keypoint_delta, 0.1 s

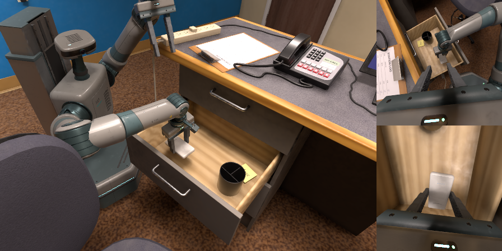R 0 801 703, 6 99 15, -75 15 -65, 67. L -64 419 815, 24 91 -33, -87 6 -49, 51. Camera 908, 3 69 72, 100 -5 0

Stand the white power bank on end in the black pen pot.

R482465514526490489558500489 L535485506496499497504493481
